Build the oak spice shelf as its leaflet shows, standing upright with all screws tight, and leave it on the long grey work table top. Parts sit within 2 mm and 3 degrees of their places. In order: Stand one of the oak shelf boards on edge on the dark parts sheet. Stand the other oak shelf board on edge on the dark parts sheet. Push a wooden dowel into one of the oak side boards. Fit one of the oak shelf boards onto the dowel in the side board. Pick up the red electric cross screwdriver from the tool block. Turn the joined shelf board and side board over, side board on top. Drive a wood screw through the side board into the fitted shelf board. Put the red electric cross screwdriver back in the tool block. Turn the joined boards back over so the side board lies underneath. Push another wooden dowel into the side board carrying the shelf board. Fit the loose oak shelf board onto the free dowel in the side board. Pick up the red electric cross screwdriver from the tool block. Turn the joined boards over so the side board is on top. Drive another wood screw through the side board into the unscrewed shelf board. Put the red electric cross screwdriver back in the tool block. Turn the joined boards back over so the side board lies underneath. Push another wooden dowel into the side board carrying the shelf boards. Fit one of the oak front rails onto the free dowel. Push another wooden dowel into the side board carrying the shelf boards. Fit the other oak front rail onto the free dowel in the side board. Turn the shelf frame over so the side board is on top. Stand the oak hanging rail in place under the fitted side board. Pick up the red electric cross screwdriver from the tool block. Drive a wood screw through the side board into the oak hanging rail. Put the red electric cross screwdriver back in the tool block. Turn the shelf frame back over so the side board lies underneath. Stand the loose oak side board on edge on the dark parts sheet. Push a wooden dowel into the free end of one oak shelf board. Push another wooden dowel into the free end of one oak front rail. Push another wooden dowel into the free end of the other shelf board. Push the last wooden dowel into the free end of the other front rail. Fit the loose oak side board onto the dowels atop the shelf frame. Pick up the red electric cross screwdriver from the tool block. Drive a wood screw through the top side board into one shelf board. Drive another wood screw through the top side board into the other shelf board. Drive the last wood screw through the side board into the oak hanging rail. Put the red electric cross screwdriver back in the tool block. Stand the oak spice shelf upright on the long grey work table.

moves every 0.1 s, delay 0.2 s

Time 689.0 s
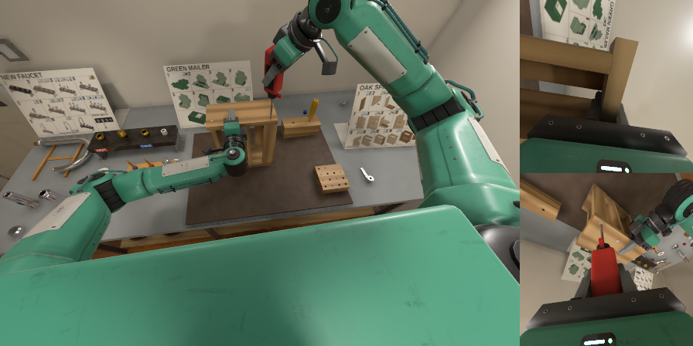C558 R508569373456584531443501418042e608570335 L475605381487500599499400500018e393607300 E491558

R497522502
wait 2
R498518502
R498513501
R498505501
R498496500
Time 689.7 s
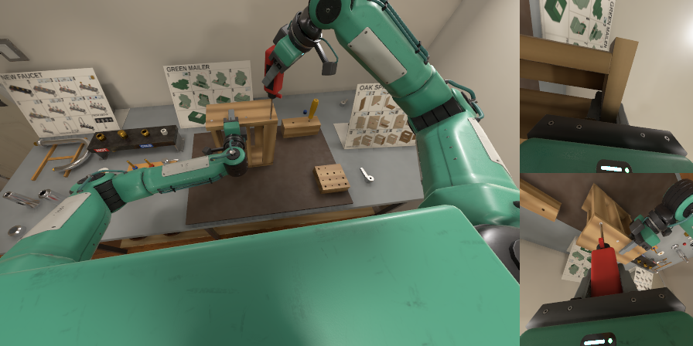C558 R508569373456584531443501418042e609570335 L475605381487500599499400500018e393607300 E491558

R499485500
R502478501501503500500
R509489510501506500500
R515509522501511500500
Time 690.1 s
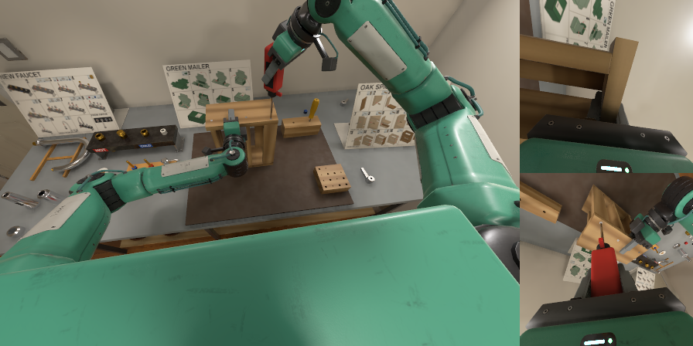C558 R508566373458585531440500420042e607568335 L475604380487500599499400500018e393607299 E491558

R521527532500516500500
R525535537500518500500
R527543539500519499490
R526541540502519500490
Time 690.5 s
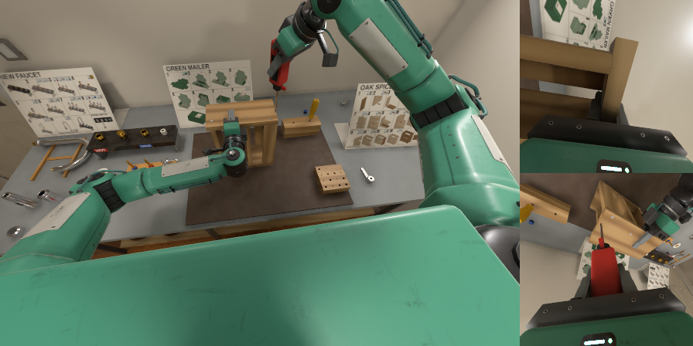C558 R513568382462585537429500429040e609568334 L475605380487500599499400500018e393607299 E491558

R526538538502519500490e504513494
R526538538501519500500e501512496
R526537538500519500500e496512499
R526538538500519500500e492513501
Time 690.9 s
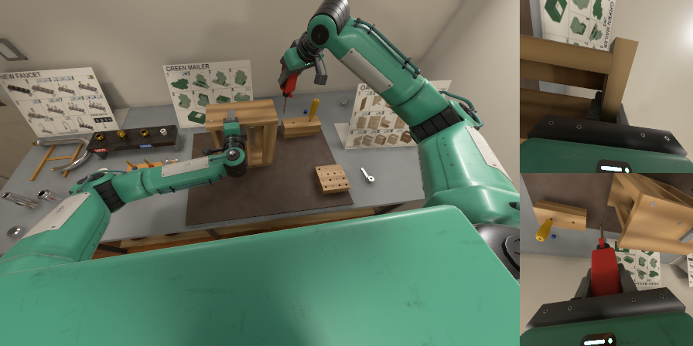C558 R525586400474585546412500452042e613575330 L475605379487500599499400500018e393607298 E491558

R525538538501518499500e490512502
R524537535501516499500
R516529522501510500500
R506521508
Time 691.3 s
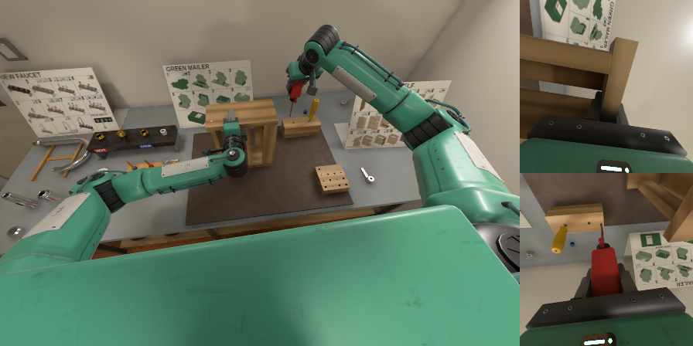C558 R536603417488585551403500477042e611580330 L475605380487500599499400500018e393607298 E491558

R501513500
R500506499
R500501498
hold
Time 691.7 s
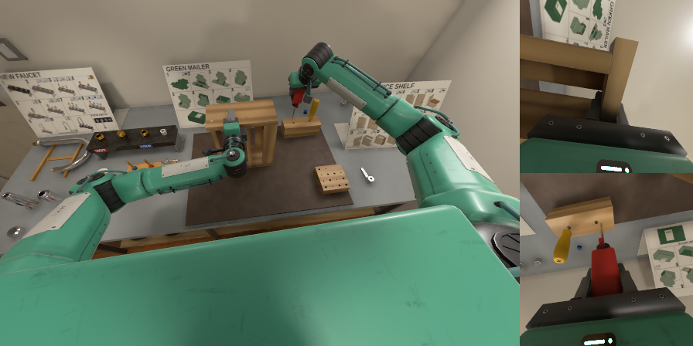C558 R540614423492585552401500486042e609584329 L475605379487500599499400500018e393607298 E491558

hold
R499498498
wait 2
R502499499
R504501501
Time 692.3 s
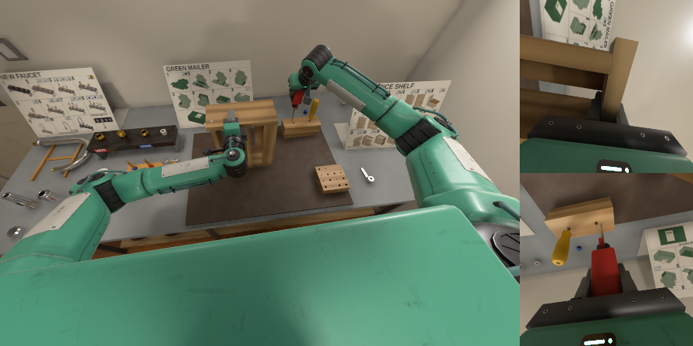C558 R540615424492585552401500486042e609585329 L475605380487500599499400500018e393607298 E491558

R506503503
R506504504
R505505503
R503506501
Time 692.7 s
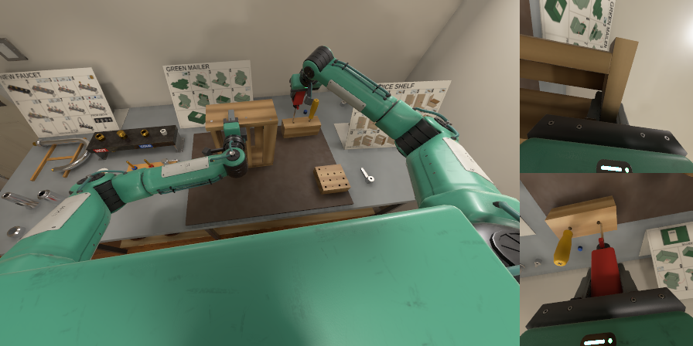C558 R542617425492585552401500486042e609585329 L475605380487500599499400500018e393607298 E491558

R501507499
R500506498
R499505498
R499503498
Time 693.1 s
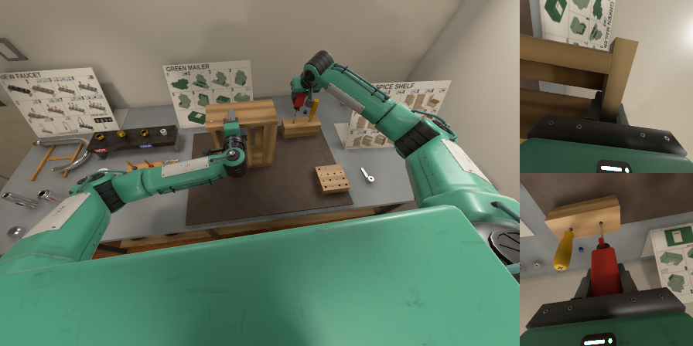C558 R544621426492585552401500486042e609587328 L475605380487500599499400500018e393607298 E491558

hold
R500498498
hold
hold
R500502498
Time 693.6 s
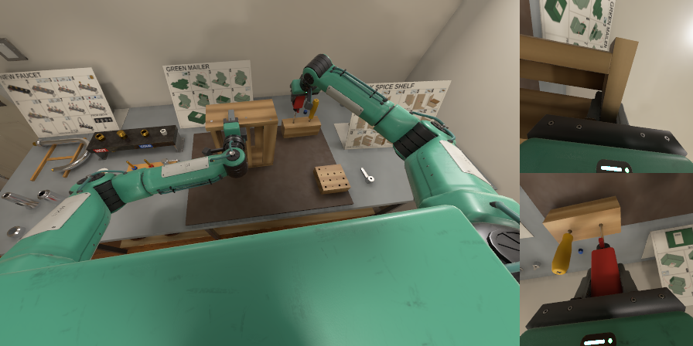C558 R544622426492585552401500486042e609588328 L475605380487500599499400500018e393607298 E491558

R500507498
R500514498
R499518498
R499519498
R499516498
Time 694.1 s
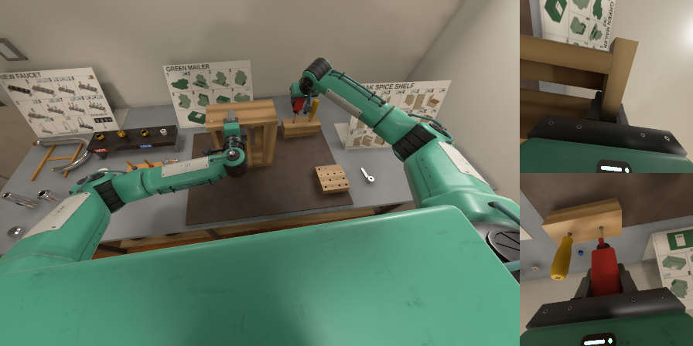C558 R544626426492585552401500486042e609589327 L475605380487500599499400500018e393607298 E491558

R500511498
R500507497
R500503498
R499501499500500500533
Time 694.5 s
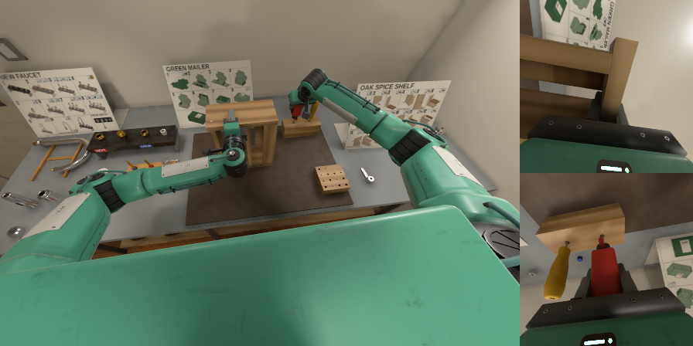C558 R544634426492585552401500486042e608593326 L475605380487500599499400500018e393607298 E491558

hold
hold
R500499498
hold
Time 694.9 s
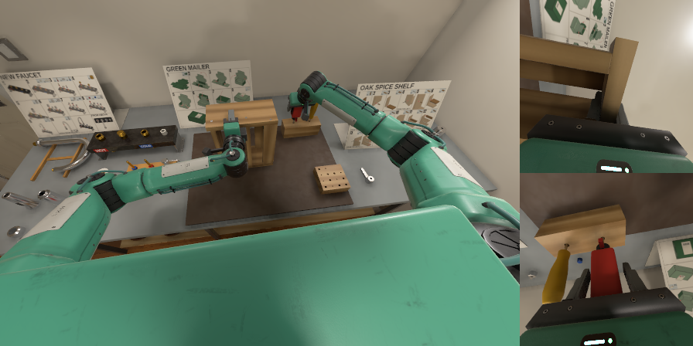C558 R544636426492585552401500486072e608593326 L475605380487500599499400500018e393607299 E491558

hold
hold
R500488492e504494500 L500498499501500500532
R502477485e510490499
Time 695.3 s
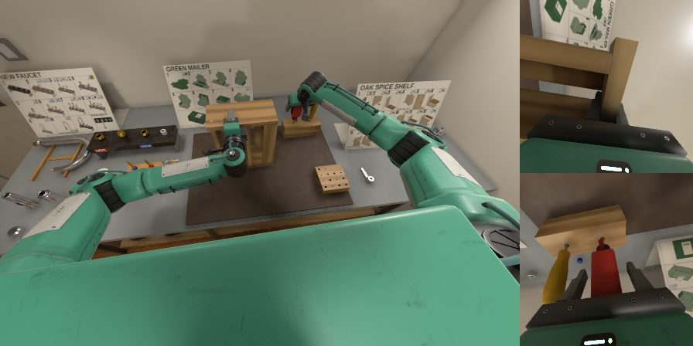C558 R544636426492585552401500486075e608593326 L475605380487500599499400500018e393607299 E491558

R504464477e516487496
R507459471
R515461467498500500500 L499500498
R525471465495500499500 L499500497
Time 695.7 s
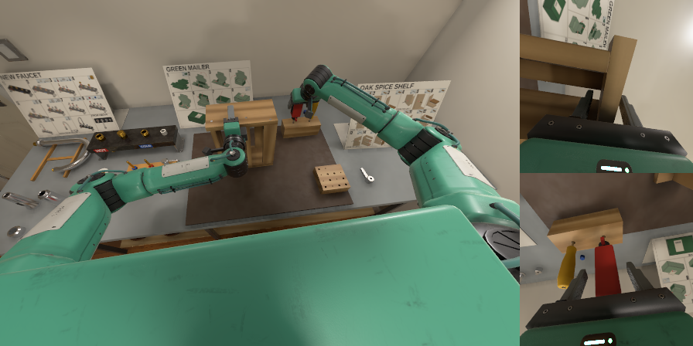C558 R545625420492585553401500486075e613590325 L475604380487499599499400499050e393607299 E491558

R536482463492500499500 L500499490
R545490461491500499500 L502499481
R550496460490500498500 L503500469
R549498462490500498500 L505500460e500509493
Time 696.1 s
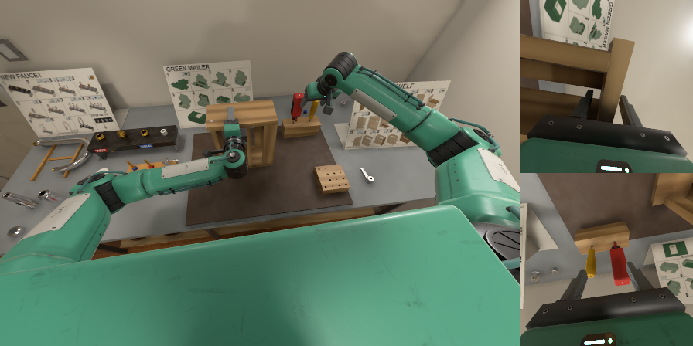C558 R557615405493589546401500486075e625584318 L475605377487499599499400499050e393607298 E491558

R539499469492500499500 L505500458500499502500e501508495
R527498478495500500500 L505502462499499505500e503507496
R516499487 L506507471498500511500e505504499
R508499494 L507511480498500519500e506500504
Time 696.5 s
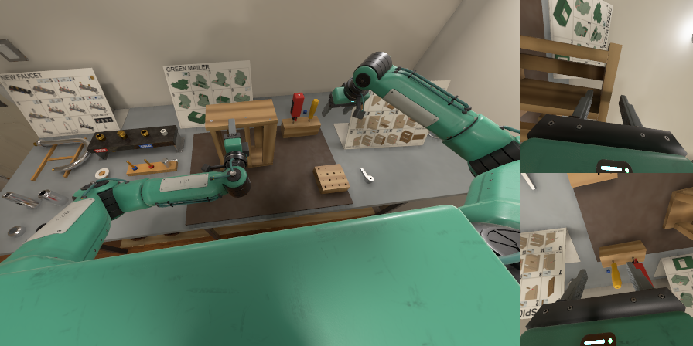C558 R575614391495593536401500486075e639578306 L477605362486499599501400499050e393611296 E491558

R503499497499500499500 L508516490497500527500e509495510
L509519498495499533500e511491514
L510520501495499536500e513489516
L510521501495499536500e514489516
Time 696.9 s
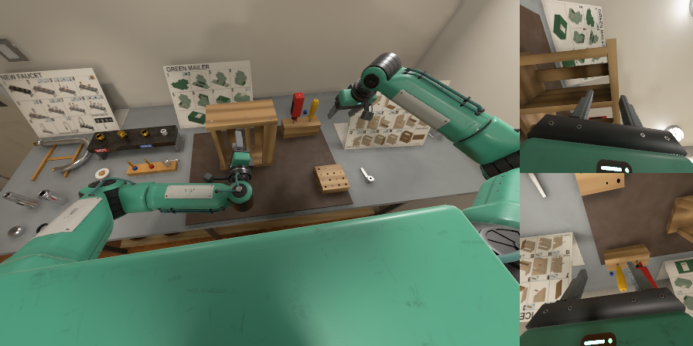C558 R579614389495594534401500486075e643576302 L481611355487499599532405504050e395611297 E491558

L510522502494500536500e515489516
L509521502494500537500e515488516
L509521502494500537500
L509521502495499537500e517498508
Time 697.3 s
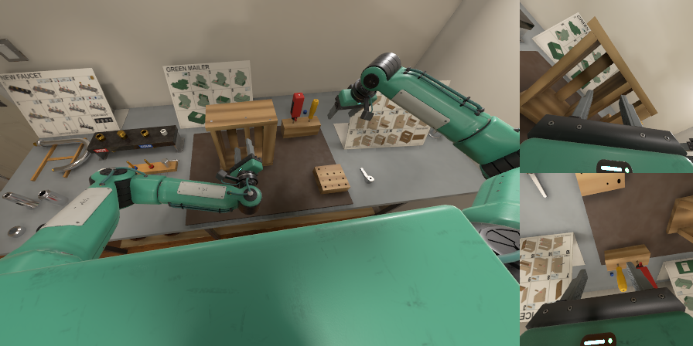C558 R579614389495594534401500486075e643576302 L485621356486500599577437511050e401607304 E491558

L510521502495499537500e516504504
L510521502495500534500
L506519504496500521500
L501515506498500508500
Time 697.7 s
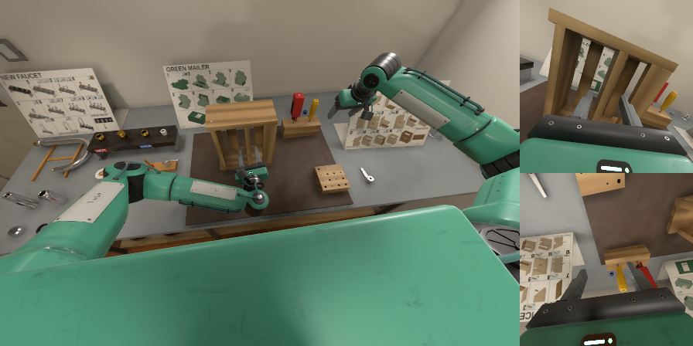C558 R579614389495594534401500486075e643576302 L490630358485500599598487515050e408605308 E491558

L499511505
L499506503
hold
L499500499
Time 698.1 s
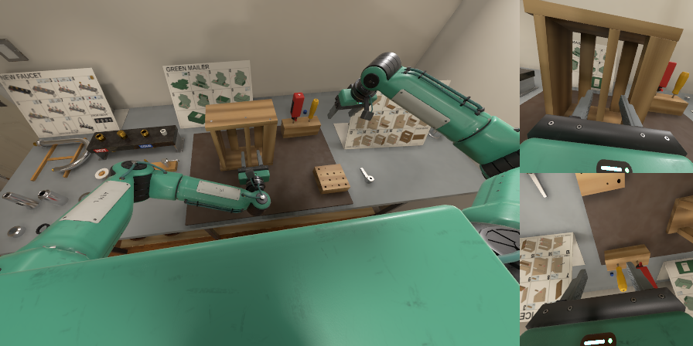C558 R579614389495594534401500486075e642576302 L491636360485500599599501515050e411606309 E491558

hold
R499499499
hold
hold
L499499499
R499499499 L498499499
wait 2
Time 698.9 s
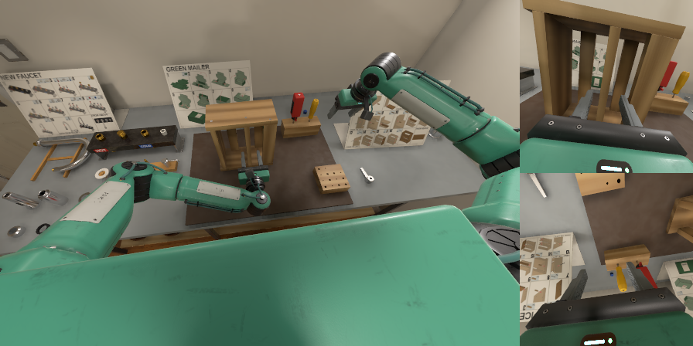C558 R579614389495594534401500486075e642576302 L491637361485500599599500515050e411606308 E491558

hold
R499498499 L499499502
L498500505
L496500510500500499500
R499499499 L494500514
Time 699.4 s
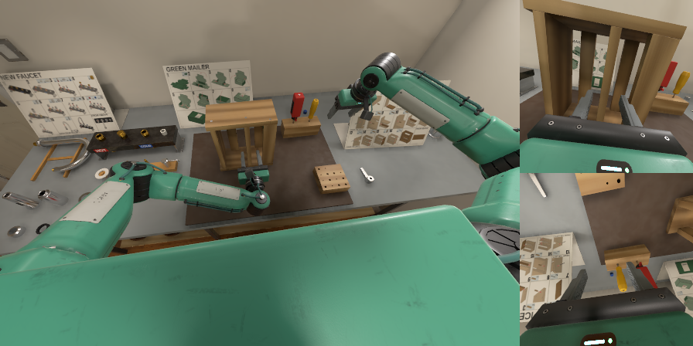C558 R579614389495594534401500486075e642576302 L491637361485500599599500515050e411606308 E491558

L494500522500501499500
L494500528
L494499531e501490506
L495499529e503490507
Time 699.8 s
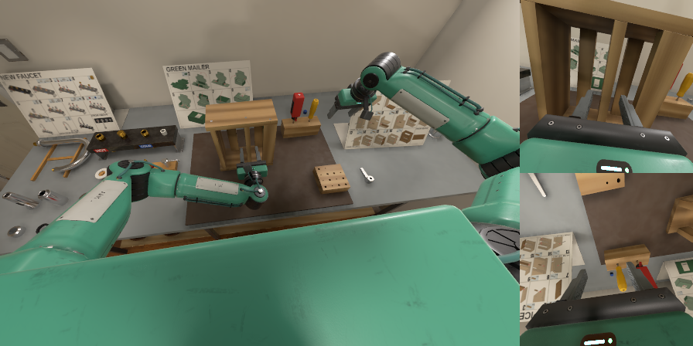C558 R579614389495594534401500486075e642577302 L489637368486501599599499514050e410605309 E491558

L496499522
L497499513
L498499507
L499499503
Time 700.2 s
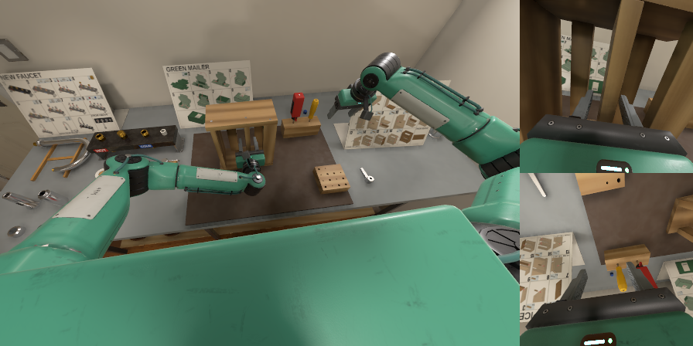C558 R579614389495594534401500486075e642576302 L487637380486500599599499514050e410601311 E491558

L499499501
hold
hold
L499499499500500500460
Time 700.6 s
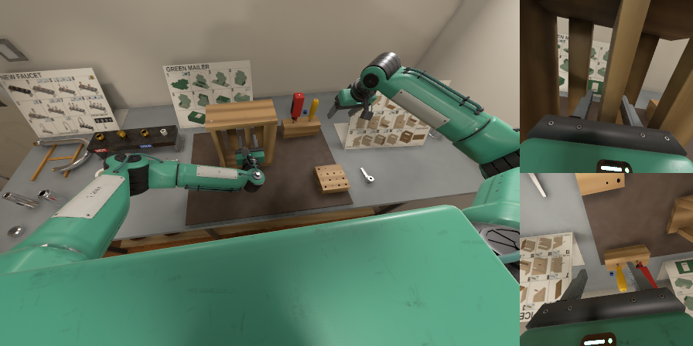C558 R579614389495594534401500486075e642576302 L487637383486501599599499514050e410601311 E491558

L499499499500500500460
L499499499500500500465
hold
hold
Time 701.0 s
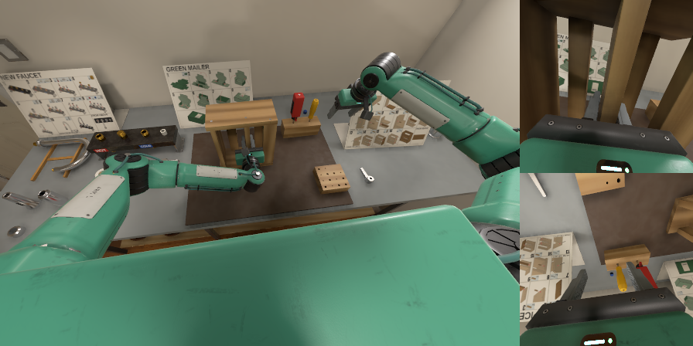C558 R579614389495594534401500486075e642576302 L487638383486501599599499514018e410601311 E491558

hold
R491499497501493504465
R482501495502485508500e504500494
R472502492503477512500e505501492
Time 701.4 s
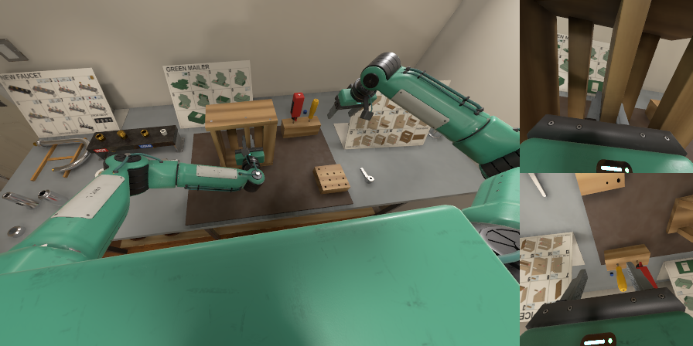C558 R579614389495594534401500486075e642576302 L487638383486501599599499514018e410601311 E491558

R464503489504470516500e503504493
R460502488505467518500
R460501488506467519500
R461501487508468519500
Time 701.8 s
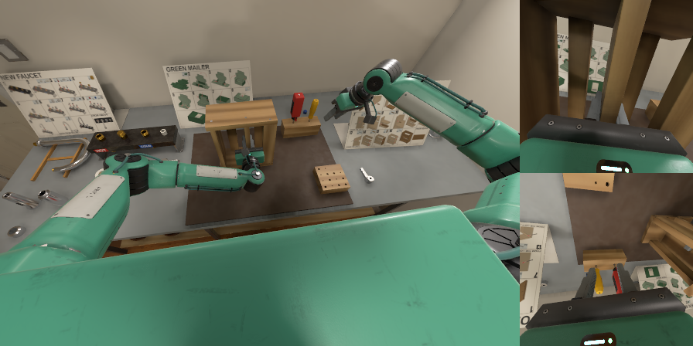C558 R568616387469590531412486455040e644577299 L487638383486501599599499514018e410601311 E491558

R462501487510470520500
R462500487513471522500
R462499487515473522500
R463499487516474523500
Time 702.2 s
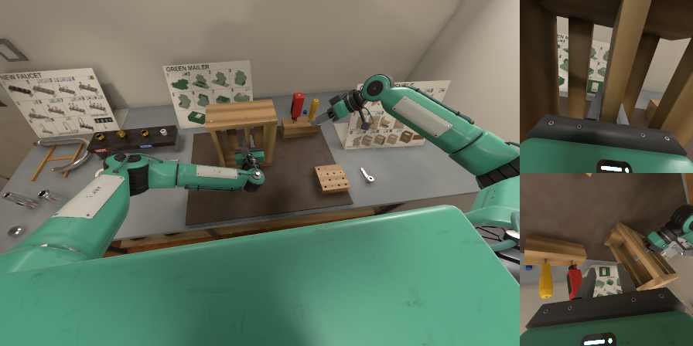C558 R552617382435574517448473419040e643583297 L487638383486501599599499514018e410601311 E491558

R463499487517475524500
R464499486518477524500
R465499486516479522500
R472501489510487514500
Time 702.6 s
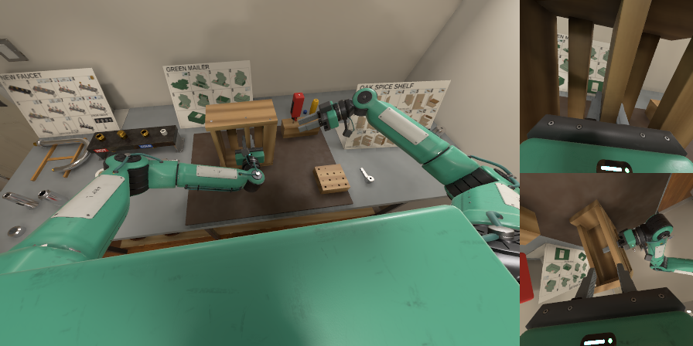C558 R536617377411545500492484402040e635598298 L487638383486501599599499514018e410601311 E491558

R480502494
R489501496
R494500497
R497499498500500500500
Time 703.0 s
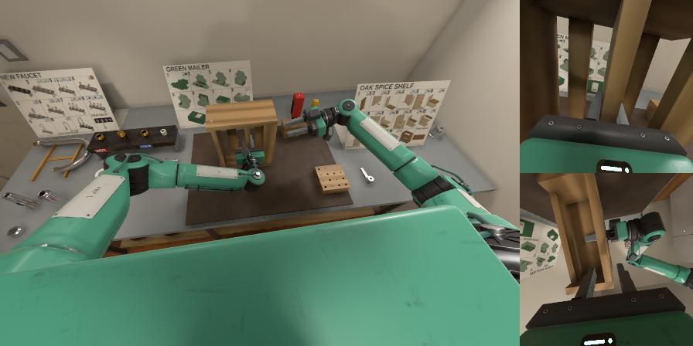C558 R525618373404526487514500401040e625610300 L487638383486501599599499514018e411601311 E491558

R498499499
hold
hold
hold
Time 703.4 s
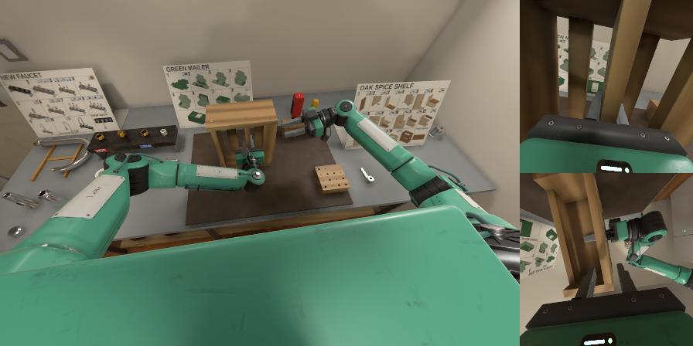C558 R523618372404526487514500401040e625611300 L487638383486501599599499514018e411601311 E491558

R495500499e498498505
R490501499500499500500
R483502498
R476505497501499500500
R471506496
